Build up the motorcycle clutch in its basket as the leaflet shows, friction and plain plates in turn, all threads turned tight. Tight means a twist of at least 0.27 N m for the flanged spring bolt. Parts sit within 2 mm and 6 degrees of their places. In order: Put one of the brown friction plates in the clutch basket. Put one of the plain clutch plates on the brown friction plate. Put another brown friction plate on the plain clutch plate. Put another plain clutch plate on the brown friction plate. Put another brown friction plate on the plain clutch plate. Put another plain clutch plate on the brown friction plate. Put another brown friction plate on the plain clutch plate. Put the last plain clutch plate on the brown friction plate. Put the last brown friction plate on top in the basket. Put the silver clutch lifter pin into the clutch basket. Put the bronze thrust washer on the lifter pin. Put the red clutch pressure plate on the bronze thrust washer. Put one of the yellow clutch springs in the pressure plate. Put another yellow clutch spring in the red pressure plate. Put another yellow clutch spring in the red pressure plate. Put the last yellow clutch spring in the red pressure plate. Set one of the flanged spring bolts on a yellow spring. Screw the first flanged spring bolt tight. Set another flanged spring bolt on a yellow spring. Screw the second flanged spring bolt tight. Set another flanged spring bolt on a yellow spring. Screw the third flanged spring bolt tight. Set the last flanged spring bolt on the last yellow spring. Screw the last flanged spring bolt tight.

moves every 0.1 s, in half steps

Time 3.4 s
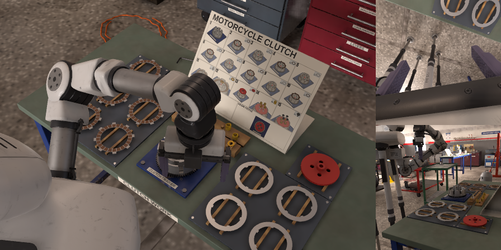C549 R500682372499600499599501488110e434660420

hold
B501502496
B504506486
B509511473
B514517459
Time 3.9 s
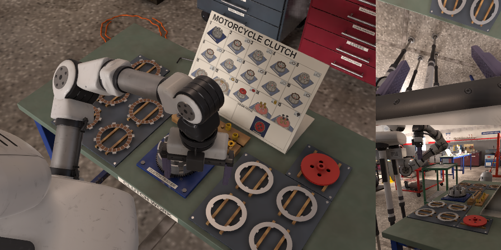C549 R502682370499600500598501483110e437660421

B518522447
B521526438
B523528431
B524530427
B525530425
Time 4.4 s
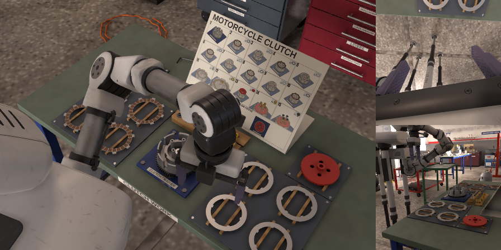C549 R509682362499600500591501459110e456660427

B525530427
B523528432
B520525439
B517521448
B513517459
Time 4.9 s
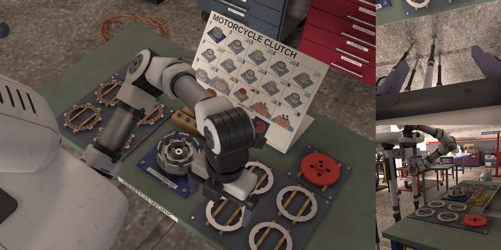C549 R513682353499600500580501440110e478660428

B509512472
B504506486
hold
hold
hold
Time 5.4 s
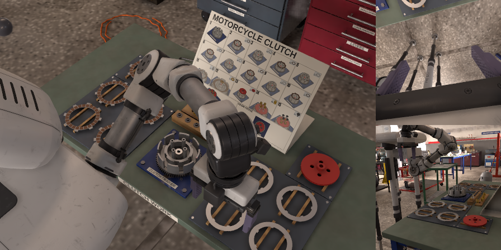C549 R513682351499600500578501437110e482660427

hold
R497512515500500500460
R491524531500498500460
R486542556500498500460
R482556574500498500500
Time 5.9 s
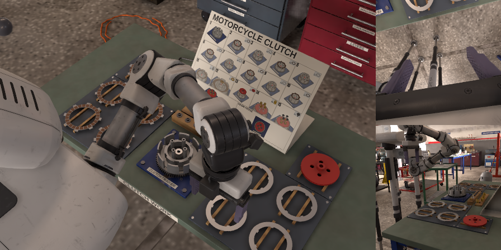C549 R511688360499600500578500438087e479664433

R480564584500498500467e433552566
R478564585500498500500e407536561
R477564586e391524551
R477566588502496499500e384518541
R478566590e386518531
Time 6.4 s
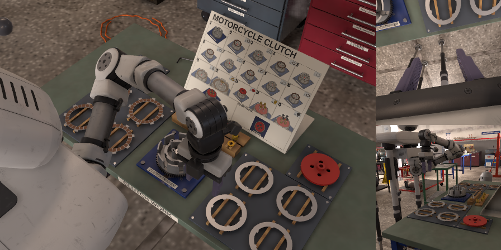C549 R505706382500600500580500440062e454675448

R477566588501496502500e386516522
R477564588e395524515
R477564588502498499500e398522507
R477566588502498499500e408532504
R475564587e416540502
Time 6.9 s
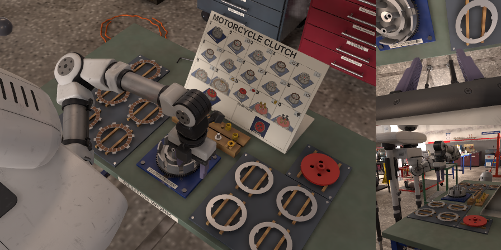C549 R499723405500600500581500442062e427681452

R468556588500496500500e410522490
R459544591e404520484
R443524590503496501500e403522478
R432508586e398500462
R428500584500496500500e399496455
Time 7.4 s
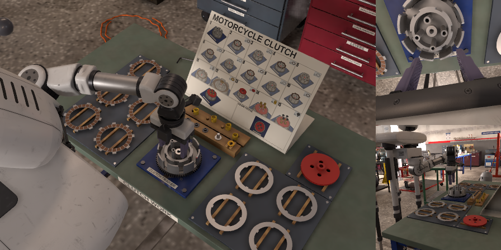C549 R486731428500600500583500444062e401687447

R426500583e409504454
R422506580501498502500e413494448
R416514572503496501500e417500443
R408522558e422520443
R406530548500498500500
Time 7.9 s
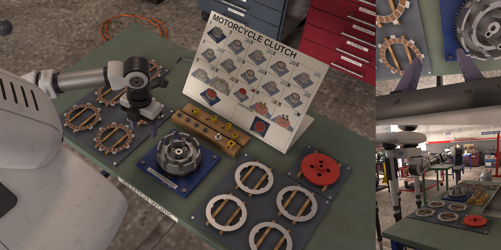C549 R464734446500600500584500446062e378689433

R403534543501498502500
R404536540501496502500
R413540536
R426544531
R454542519501498502500
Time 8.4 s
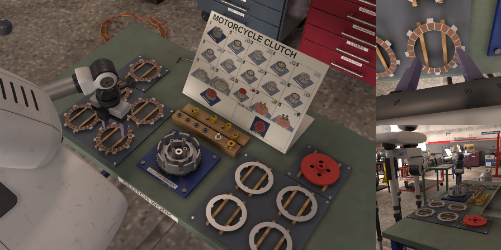C549 R442745456500600500585500448062e363699418

R478536509
R495520503
hold
R500500500
hold
R500502500
R504510498499504498500
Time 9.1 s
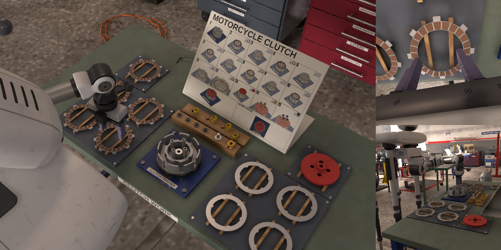C549 R441749457500600500586500448062e361702416

R504520495499510498500
R503526496500510500500
R501524497500506500500
R501516497
R500510500500502500508
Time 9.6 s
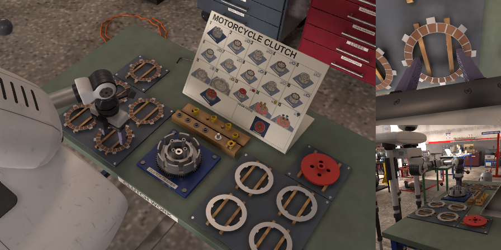C549 R441754456501600500582499443062e361705416

R500506500
hold
R500500500
hold
hold
hold
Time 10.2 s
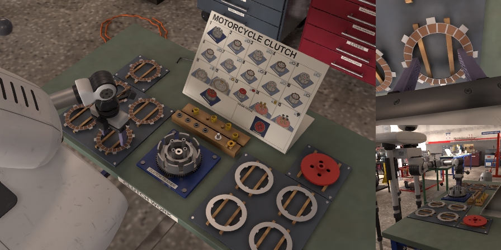C549 R441755456500600500582499443066e361706416

R500496500
R500490500
R500480500
R502470499
R515460495
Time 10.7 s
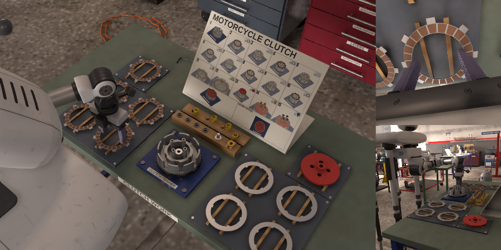C549 R441751456501600500582500443066e361704416

R532450488
R556444478
R574440469
R586442465
R587446464
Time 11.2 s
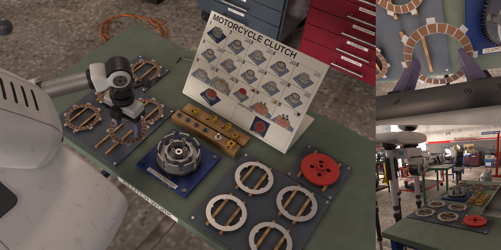C549 R456736450500600500582500443066e371693427

R593464462
R598484459
R598498459e583466552
R595502461
R581502465
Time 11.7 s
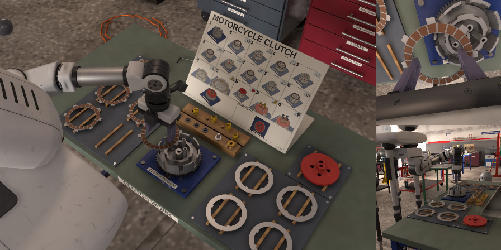C549 R481732439499600500582500443066e392683441

R565504474501502497500
R545502482
R528502488
R512500494
hold
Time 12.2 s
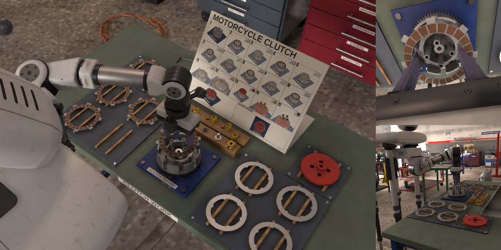C549 R492732435500600500582500442066e403681446

hold
R500500500
R500502500
R500512500
R499522498
R499528498500498500500
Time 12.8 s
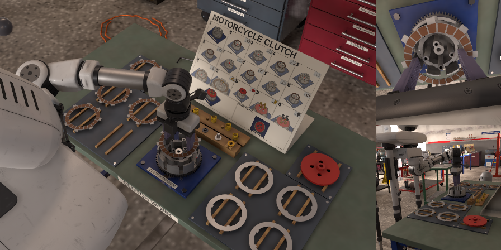C549 R492735434500600500582500442066e403683446

R499528498
R499526498
R500524500
R500520500
R500514500
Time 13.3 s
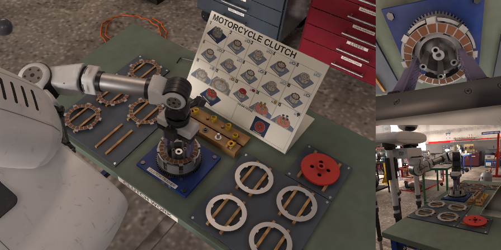C549 R492741434500600500582500443066e402685447

R500508500
R500506500
hold
hold
R500500500498500501496
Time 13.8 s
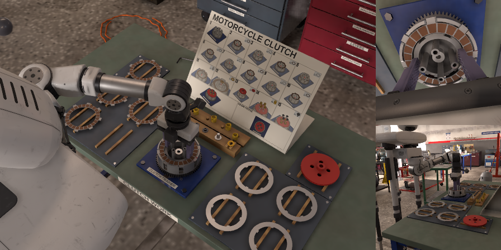C549 R492743434500600500582500443066e402686447

hold
hold
hold
hold
hold
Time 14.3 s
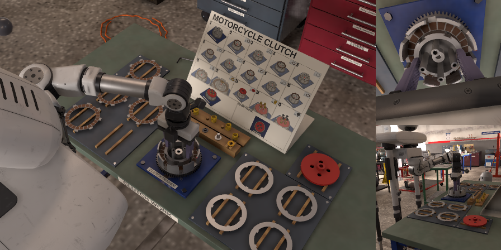C549 R492743434500600499582500443062e403686447

hold
hold
R500476500
R500452500
R500442500
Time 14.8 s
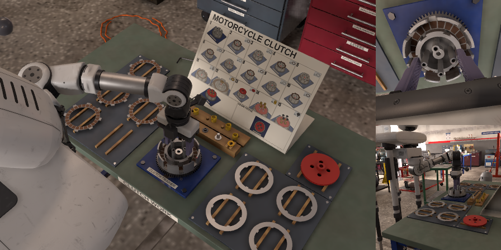C549 R492738434500600499582500443062e403684447

R503446496
R517466480500504500500
R533488459500506500500
R547500438500510500500e560476512
R556504424500512500500
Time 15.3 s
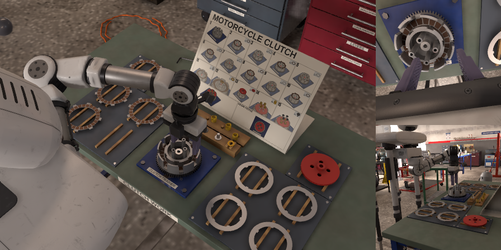C549 R498731427500600500580500439062e410678448

R561512417500512500500
R561520417499512498500
R560528420499512498500
R558532421499512498500
R557534419500512500500e608528510
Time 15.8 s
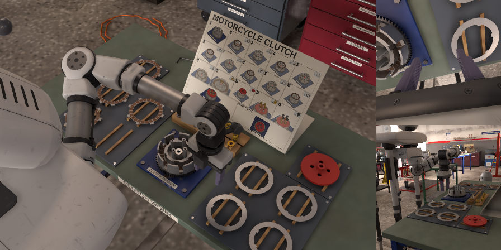C549 R513736405500600500572500431062e435675451

R557534422500512500500e608536505
R549540433497512499500
R538542447499510498500
R523538466499508498500
R510530484
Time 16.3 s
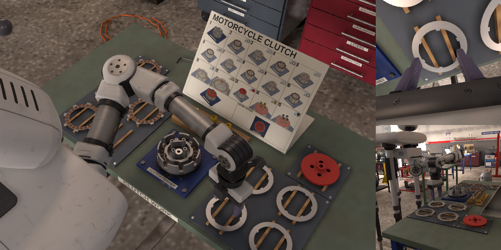C549 R524746390500600500565500424062e457682450

R503518496
hold
hold
hold
R496510502
R495522503
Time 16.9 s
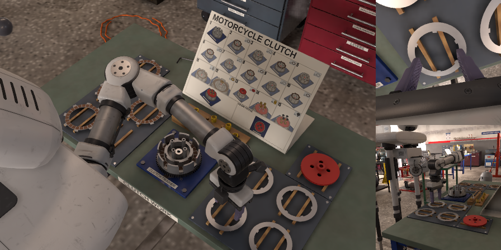C549 R524749389500600499565499424062e458684450

R496526502
R498524501500502500500
R500518500
R500512500500500500505
hold
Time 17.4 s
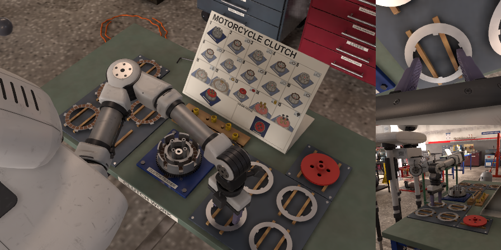C549 R524755390500600499565499424062e458686451

hold
hold
hold
R500496500
R500490500
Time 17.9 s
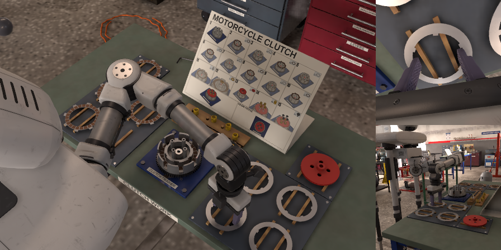C549 R524754390500600499565499424064e458686451

R500480500
R499470503
R491458513500502500500
R481452528500506500500
R464446548501508502500
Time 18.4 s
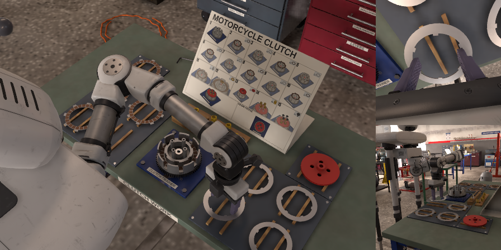C549 R521745394500600499563499422064e453683451

R452442565501508502500
R447442576500510500500
R443450578500510500500
R441468582501510502500
R438486585501510502500
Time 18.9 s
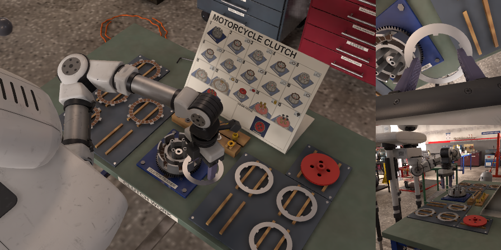C549 R507733414500600499555499417064e428682452

R438498585500510500500
R441502582500508500500
R449504571501506502500
R459504557501506502500
R471504540
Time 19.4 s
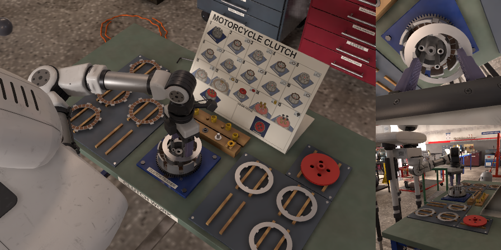C549 R493733432500600499549499413064e407690450

R481502525501502502500
R493500513
hold
R500500500
hold
R500502500
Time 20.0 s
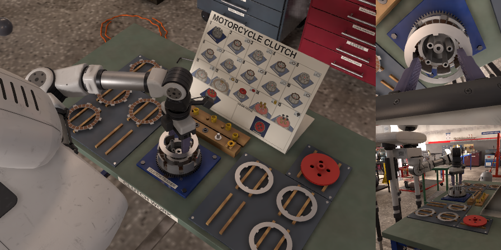C549 R492733434500600499549500413064e405691449

R500512500
R500524500499502498500
R500532500
R500530500
R500526500
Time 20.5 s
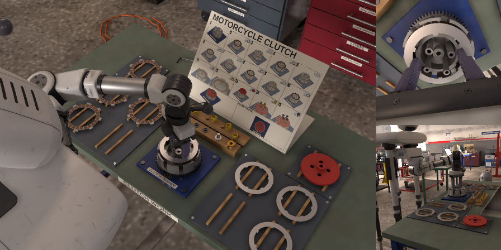C549 R492740434500600499548499412064e404695449

R500520500
R500514500
R499508498
R500504500
hold
hold
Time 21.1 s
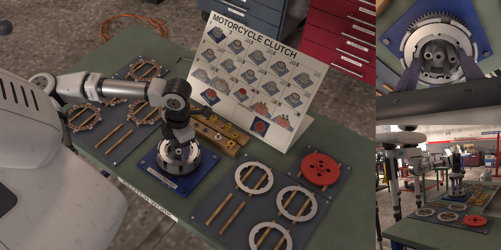C549 R492743434500600499548499413064e404696449

hold
hold
R499500498
hold
hold
R500500500500500500496
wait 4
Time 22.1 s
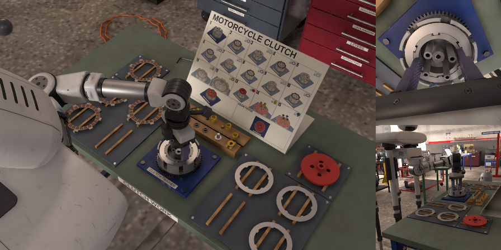C549 R492743434500600499548499412060e403696449

hold
hold
hold
R500476500
R500452500
R500440500
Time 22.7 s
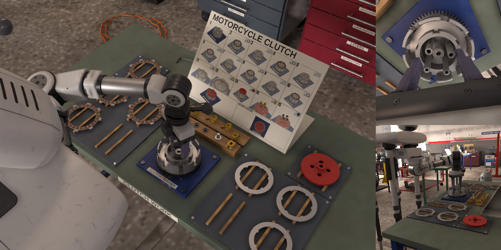C549 R492738434500600499548499412060e404694449

R499444503500498500500e500454491
R488466524500494500500e484464486
R474488547500490500500
R460502572500486500500
R454504586500482500500
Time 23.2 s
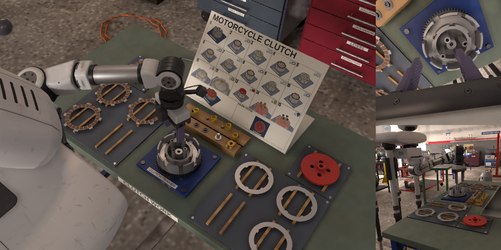C549 R487730443501600499554499416060e398689446

R450512591501480502500
R450522591501480502500
R450530591501480502500
R451532588500480500500
R451534588500480500500
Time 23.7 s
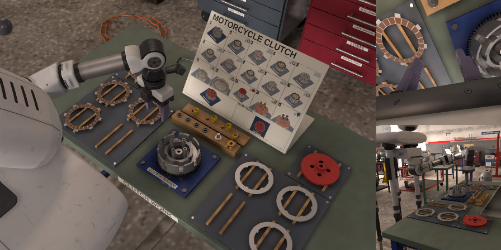C549 R474736467500600499568499427060e389694442

R452536587501482502500
R458540575503484501500
R466544560503484501500
R479540538501488502500
R491530518500492500500
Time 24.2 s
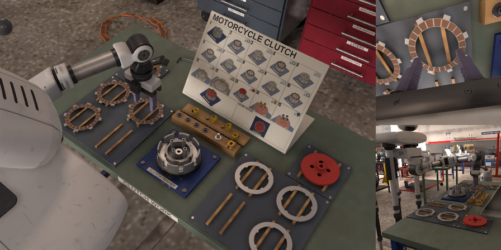C549 R464746485500600499578499438060e387700441

R498518505
hold
hold
hold
hold
R502510499
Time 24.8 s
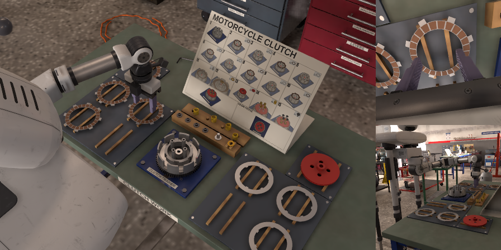C549 R464749485500600499579499439060e387701441

R503520496
R503526496
R502522499
R502516499
R500510500502500499509
